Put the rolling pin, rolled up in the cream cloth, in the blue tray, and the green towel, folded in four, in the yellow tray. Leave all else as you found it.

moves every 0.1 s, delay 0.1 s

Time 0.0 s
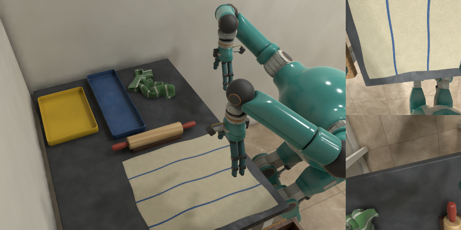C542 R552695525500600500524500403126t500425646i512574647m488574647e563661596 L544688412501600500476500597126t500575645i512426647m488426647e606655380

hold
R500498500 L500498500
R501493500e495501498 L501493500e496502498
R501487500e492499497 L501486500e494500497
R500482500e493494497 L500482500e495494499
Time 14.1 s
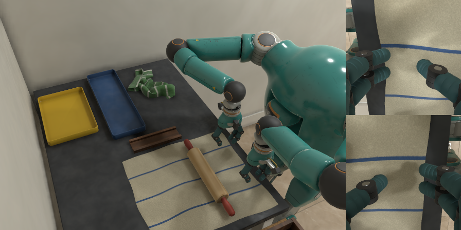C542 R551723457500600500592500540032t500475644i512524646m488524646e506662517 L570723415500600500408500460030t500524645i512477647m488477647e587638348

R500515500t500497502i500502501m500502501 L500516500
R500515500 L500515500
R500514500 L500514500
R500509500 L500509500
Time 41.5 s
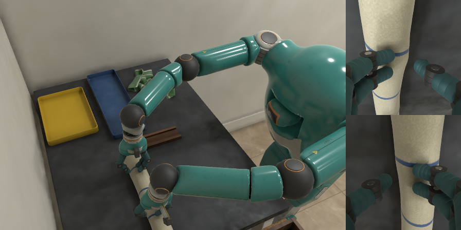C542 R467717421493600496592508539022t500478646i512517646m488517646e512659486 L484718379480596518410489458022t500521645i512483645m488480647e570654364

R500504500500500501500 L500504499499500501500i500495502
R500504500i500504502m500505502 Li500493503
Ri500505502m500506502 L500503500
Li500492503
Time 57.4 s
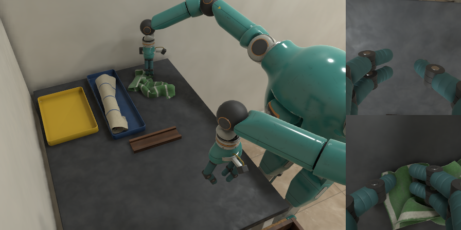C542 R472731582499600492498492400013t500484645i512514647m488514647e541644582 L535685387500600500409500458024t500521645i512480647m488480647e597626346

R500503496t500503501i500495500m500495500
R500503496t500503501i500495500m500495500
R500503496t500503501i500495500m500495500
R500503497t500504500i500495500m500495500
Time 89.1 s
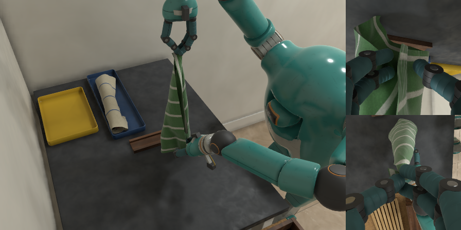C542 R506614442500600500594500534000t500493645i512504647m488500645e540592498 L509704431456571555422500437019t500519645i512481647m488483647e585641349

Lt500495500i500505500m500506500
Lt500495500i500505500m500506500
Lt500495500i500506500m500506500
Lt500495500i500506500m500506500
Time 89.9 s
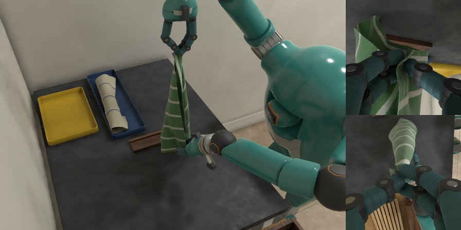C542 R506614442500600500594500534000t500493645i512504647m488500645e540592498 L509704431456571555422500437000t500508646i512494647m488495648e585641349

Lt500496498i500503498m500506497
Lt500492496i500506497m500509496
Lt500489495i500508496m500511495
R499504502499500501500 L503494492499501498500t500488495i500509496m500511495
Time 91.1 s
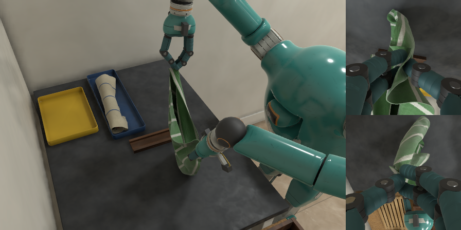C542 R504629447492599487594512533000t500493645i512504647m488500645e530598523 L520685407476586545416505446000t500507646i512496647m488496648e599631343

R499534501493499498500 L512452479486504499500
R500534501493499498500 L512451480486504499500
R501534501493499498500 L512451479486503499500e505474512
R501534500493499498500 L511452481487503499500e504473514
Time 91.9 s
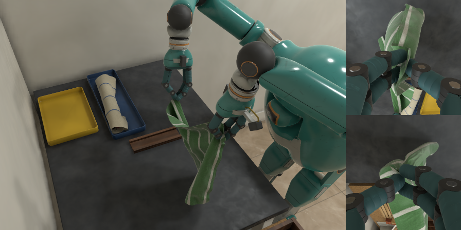C542 R505660446498594465593514533000t500493645i512504647m488500645e521615539 L531641388485598511410491457000t500507646i512496647m488496648e603610352

R519533467490498496500e491510489 L495459508495500493500
R519531467490498496500e490511486 L495463510496500494500
R515524474492499497500e492509488 L496471509497500495500e487481535
R513519480494500497500e494507489 L497478507498500496500e496478536
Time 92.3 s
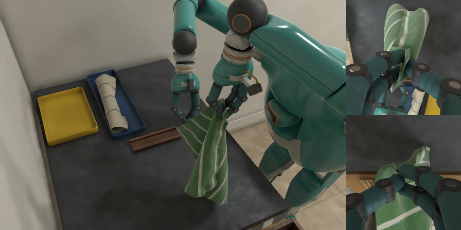C542 R512674432504588452593514533000t500493645i512504647m488500645e518620535 L530623390495600503409496458000t500507646i512496647m488496648e594601367

R512517481494499498500e494507489 L497480506498500496500e500474542
R509513486496499498500i500492496 L498484504498500498500e501480535
R503505494 L499491502
hold
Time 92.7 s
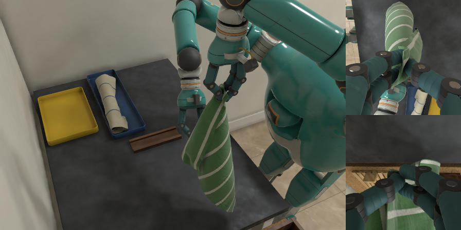C542 R518681424507584445593513533000t500493645i512504647m488500645e515623531 L529614393500600500409500458000t500507646i512496647m488496648e593592383

L500500499
hold
hold
hold
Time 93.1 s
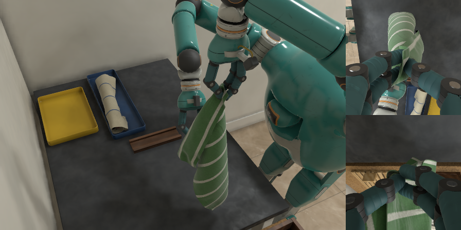C542 R518681424508583445593513533000t500493645i512504647m488500645e515623530 L529614393500600500409500458000t500507646i512496647m488496648e593592384

hold
hold
hold
hold
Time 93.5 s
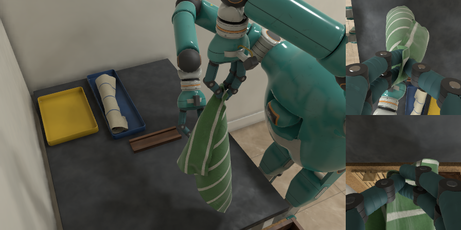C542 R518681424508583445593513533000t500493645i512504647m488500645e515623530 L529614393500600500409500458000t500507646i512496647m488496648e593592384

hold
hold
hold
hold
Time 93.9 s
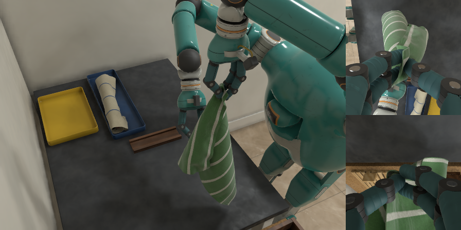C542 R518681424508583445593513533000t500493645i512504647m488500645e515623530 L529614393500600500409500458000t500507646i512496647m488496648e593592384

hold
hold
hold
hold
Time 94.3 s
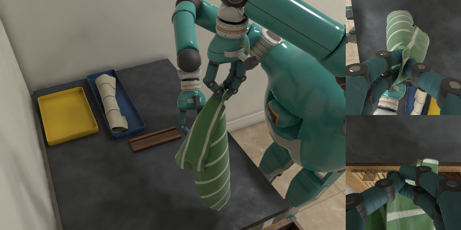C542 R518681424508583445593513533000t500493645i512504647m488500645e515623530 L529614393500600500409500458000t500507646i512496647m488496648e593592384

hold
hold
hold
hold
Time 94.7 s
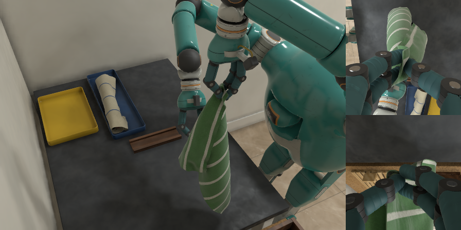C542 R518681424508583445593513533000t500493645i512504647m488500645e515623530 L529614393500600500409500458000t500507646i512496647m488496648e593592384

hold
hold
hold
hold
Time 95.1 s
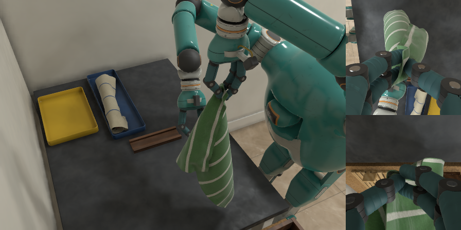C542 R518681424508583445593513533000t500493645i512504647m488500645e515623530 L529614393500600500409500458000t500507646i512496647m488496648e593592384

hold
hold
Rt500507497i500493496
Rt500500499i500500498m500503500
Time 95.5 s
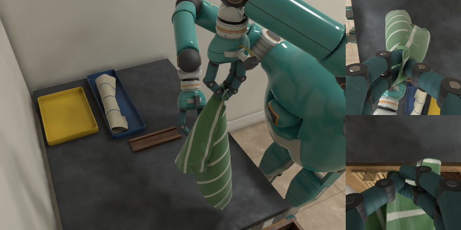C542 R518681424508583445593513533000t500493645i512504647m488500645e515623530 L529614393500600500409500458000t500507646i512496647m488496648e593592384

Rt500488501i500513500m500517502
Rt500479501i500521500m500522501
R500499500t500480501i500521500m500522501
Rt500489500i500513500
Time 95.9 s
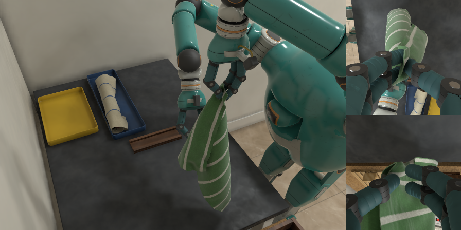C542 R518681424508583445593513533013t500483645i512514647m488513647e515623530 L529614393500600500409500458000t500507646i512496647m488496648e593592384

hold
hold
hold
hold
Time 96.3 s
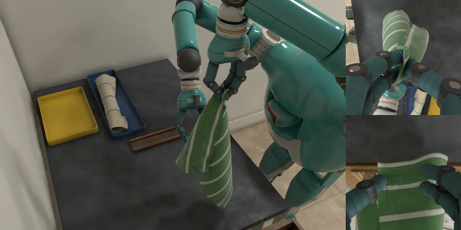C542 R518681424508583445593513533037t500472645i512527647m488527647e515623530 L529614393500600500409500458000t500507646i512496647m488496648e593592384

hold
R500499501
R499499503499500499500
R498501510496498495500
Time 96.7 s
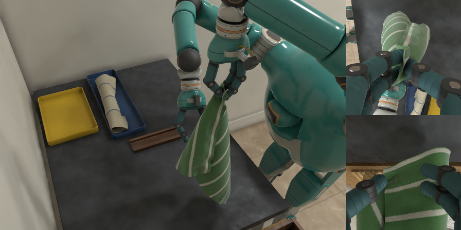C542 R518681424508583445594513533038t500472645i512527647m488527647e515623531 L529614393500600500409500458000t500507646i512496647m488496648e593592384

R497503519493497491500
R495505527491496488500
R495506530490495487500
R497504520493496491500
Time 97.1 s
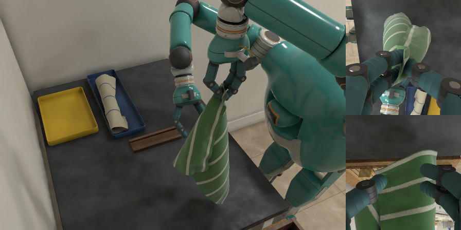C542 R517681430517578440593507535038t500472645i512527647m488527647e515630541 L529614393500600500409500458000t500507646i512496647m488496648e593592383

hold
hold
L500500499
hold
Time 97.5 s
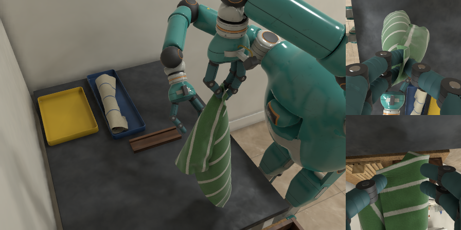C542 R516682436527571435592500539038t500472645i512527647m488527647e516635548 L529614393500600500409500458000t500507646i512496647m488496648e593592384

hold
hold
hold
hold
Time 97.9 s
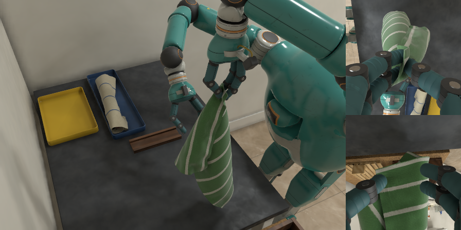C542 R516683436527571435592500539038t500472645i512527647m488527647e516635548 L529614393500600500409500458000t500507646i512496647m488496648e593592384

hold
hold
hold
hold
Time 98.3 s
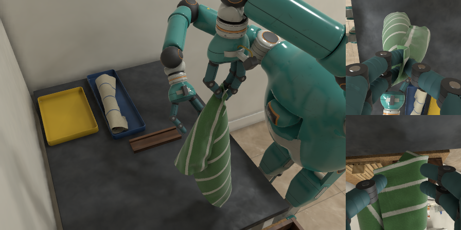C542 R516682436527571435592500539038t500472645i512527647m488527647e516635548 L529614393500600500409500458000t500507646i512496647m488496648e593592384

hold
hold
hold
hold
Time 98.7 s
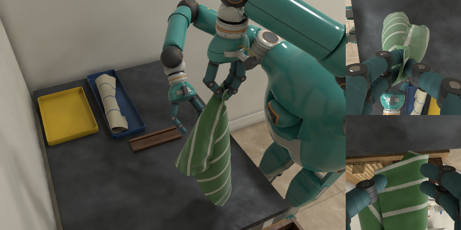C542 R516682436527571435592500539038t500472645i512527647m488527647e516635548 L529614393500600500409500458000t500507646i512496647m488496648e593592384

hold
hold
hold
hold
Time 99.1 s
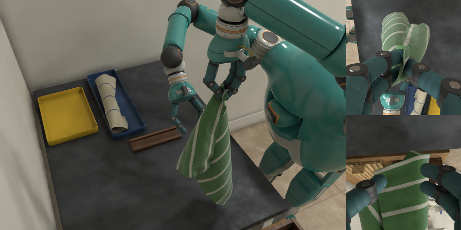C542 R516682436527571435592500539038t500472645i512527647m488527647e516635548 L529614393500600500409500458000t500507646i512496647m488496648e593592384

hold
hold
hold
hold
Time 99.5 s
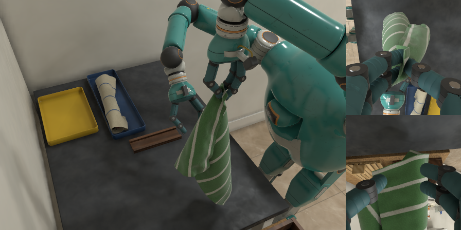C542 R516682436527571435592500539038t500472645i512527647m488527647e516635548 L529614393500600500409500458000t500507646i512496647m488496648e593592384

hold
hold
hold
hold
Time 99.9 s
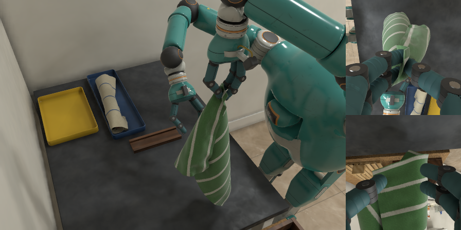C542 R516682436527571435592500539038t500472645i512527647m488527647e516635548 L529614393500600500409500458000t500507646i512496647m488496648e593592384

hold
hold
hold
hold
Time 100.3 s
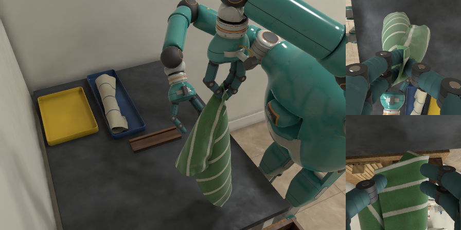C542 R516682436527571435592500539038t500472645i512527647m488527647e516635548 L529614393500600500409500458000t500507646i512496647m488496648e593592384

hold
hold
hold
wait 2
R500501498500498500500t500499500i500501500m500501500 L500500500500507500500
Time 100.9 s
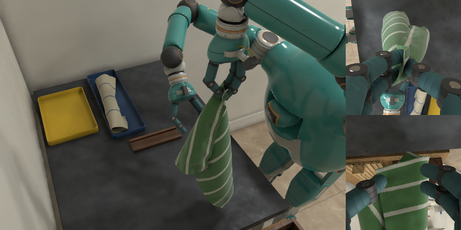C542 R516682436527571435592500539038t500472645i512527647m488527647e516635548 L529614393500600500409500458000t500507646i512496647m488496648e593592384

R500501496500496500500 L500500500500513500500
R500501494500495500500t500499500e496499490 L500500500500516500500e501499501
R501501494501495500500 L500500500500516500500
R501501495501495500500 L500500500500516500500
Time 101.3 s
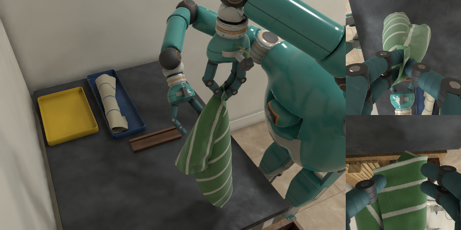C542 R516683435530571436590500543039t500471645i512528647m488528647e515636545 L529614393500600500404500473000t500507646i512496647m488496648e593592383

R500501495500495500500 L500500500500516500500
R500501495500495500500 L500500500500516500500e501499501
R501501495500495500500 L500500500500516500500
R501501495500494500500 L500499500500515500500
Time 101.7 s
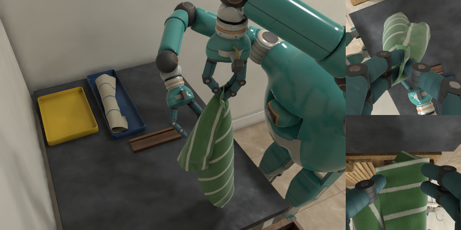C542 R516683432535571439587500550039t500471645i512528647m488528647e513636541 L529614393500600500400500497000t500507646i512497647m488496648e593592383

R501501494500494500500 L500500500500515500500
R500502495500495500500 L500501500500516500500e502498501
R500502495500495500500 L500500500500516500500
R500501495499495500500 L500499501500516500500
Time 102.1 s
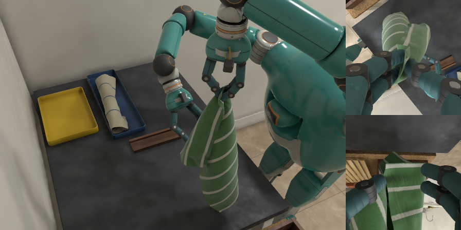C542 R517684430540571442583500556039t500471645i512528647m488528647e511638537 L529614393500600500402500517000t500507646i512497647m488496648e593592384

R501501494499495500500 L500500500500516500500
R501501495500495500500e496509491 L500500499500516500500
R500501495500495500500e496511491 L500500499500514500500e502498501
R500501497 L500500500500509500500
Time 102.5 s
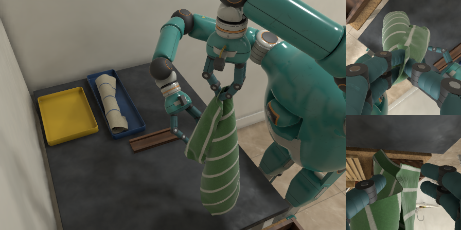C542 R517684428545571445577500563039t500471645i512528647m488528647e510641533 L529614393500600500410500544000t500507646i512497647m488496648e593592383

hold
hold
hold
L500500500
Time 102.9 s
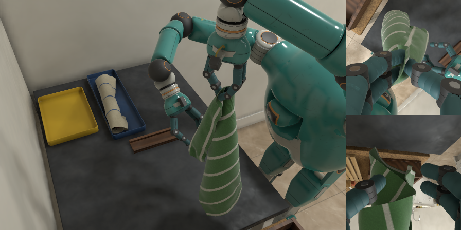C542 R517684427546571446576500565039t500471645i512528647m488528647e509642532 L529614393500600500414500551000t500507646i512497647m488496648e593591384

hold
hold
hold
hold
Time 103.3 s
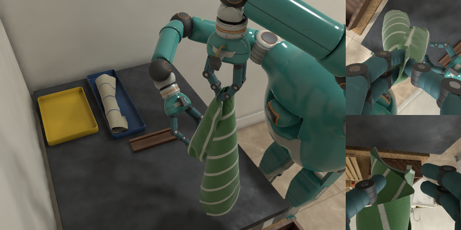C542 R517684427546571446576500565039t500471645i512528647m488528647e509642532 L529614393500600500414500550000t500507646i512497647m488496648e593591384

hold
hold
hold
hold
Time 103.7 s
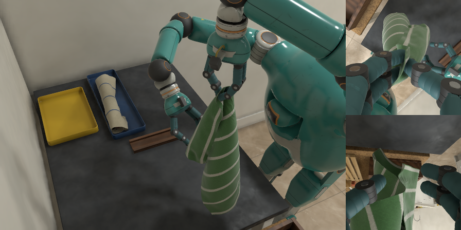C542 R517684427546571446576500565039t500471645i512528647m488528647e509642532 L529614393500600500414500550000t500507646i512497647m488496648e593591384

hold
hold
hold
hold
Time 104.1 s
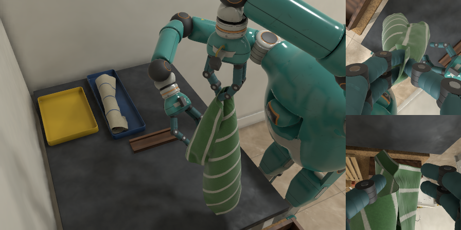C542 R517684427546571446576500565039t500471645i512528647m488528647e509642532 L529614393500600500414500550000t500507646i512497647m488496648e593591384

hold
hold
hold
hold
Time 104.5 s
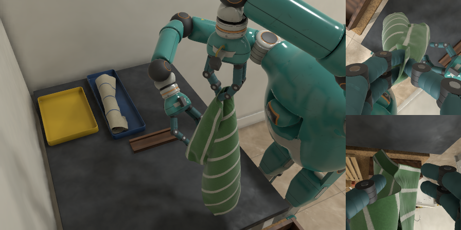C542 R517684427546571446576500565039t500471645i512528647m488528647e509642532 L529614393500600500414500550000t500507646i512497647m488496648e593591384

hold
hold
hold
hold
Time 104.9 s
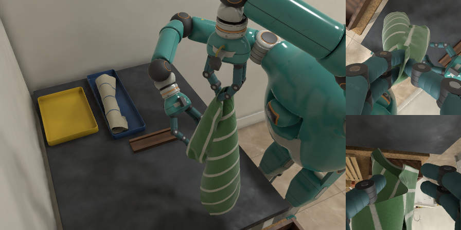C542 R517684427546571446576500565039t500471645i512528647m488528647e509642532 L529614393500600500414500550000t500507646i512497647m488496648e593591384

hold
hold
hold
hold
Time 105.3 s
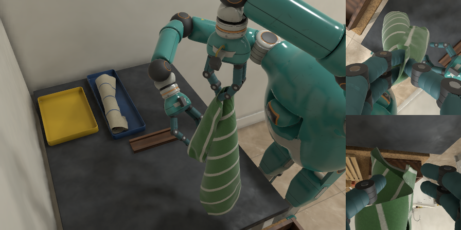C542 R517684427546571446576500565039t500471645i512528647m488528647e509642532 L529614393500600500414500550000t500507646i512497647m488496648e593591384

hold
hold
hold
hold
hold
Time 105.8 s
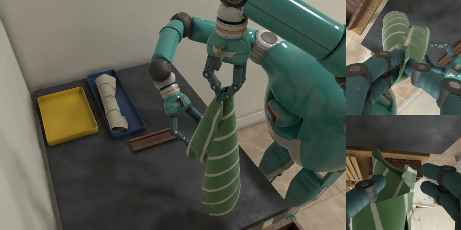C542 R517684427546571446576500565039t500471645i512528647m488528647e509642532 L529614393500600500414500550000t500507646i512497647m488496648e593591384

hold
hold
hold
hold
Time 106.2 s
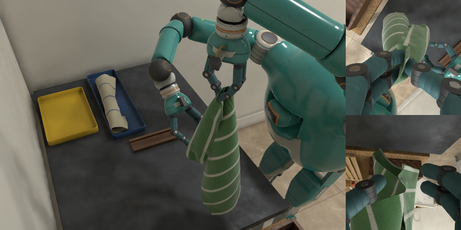C542 R517684427546571446576500565039t500471645i512528647m488528647e509642532 L529614393500600500414500550000t500507646i512497647m488496648e593591384

hold
hold
hold
hold
R508508493494505495500e499518509
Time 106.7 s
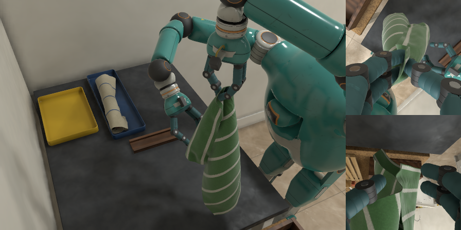C542 R517684427546571446576500565039t500471645i512528647m488528647e509642532 L529614393500600500414500550000t500507646i512497647m488496648e593591384

R516516485487510491500e499531515
R519519483485510490500e499539514
R518515483486509491500e500536509
R517514482491506493500
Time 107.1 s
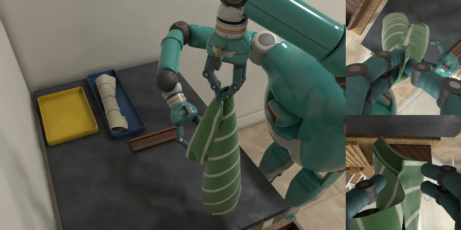C542 R523689422546557432582501557039t500471645i512528647m488528647e508653536 L529614393500600500414500550000t500507646i512497647m488496648e593592384

R514509481494504496500
R513508481
R512507481
R511505480e496499480
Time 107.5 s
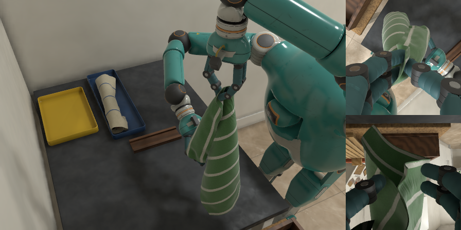C542 R530694413545547424586500551039t500471645i512528647m488528647e508661533 L529614393500600500414500550000t500507646i512497647m488496648e593592384

R511505482e497498481
R507503489e499500489
Re500500496
hold
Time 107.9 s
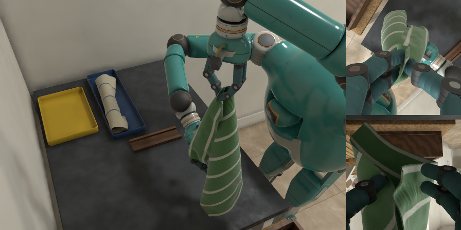C542 R533696406545547424586500551039t500471645i512528647m488528647e507661526 L529613393500600500414500550000t500507646i512497647m488496648e593591384

hold
hold
hold
hold
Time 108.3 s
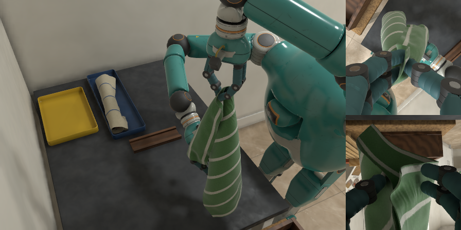C542 R533696407545547424586500551039t500471645i512528647m488528647e507661526 L529614393500600500414500550000t500507646i512497647m488496648e593591384

R500500500
hold
hold
hold
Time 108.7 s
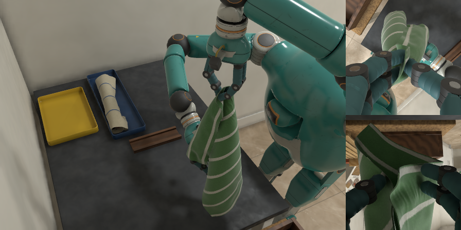C542 R533696407545547424586500551039t500471645i512528647m488528647e507661526 L529614393500600500414500550000t500507646i512497647m488496648e593591384

hold
hold
hold
hold
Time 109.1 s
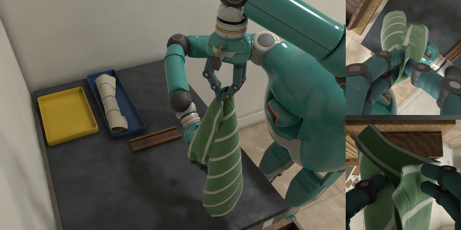C542 R533696407545547424586500551039t500471645i512528647m488528647e507661526 L529614393500600500414500550000t500507646i512497647m488496648e593591384

hold
hold
hold
hold
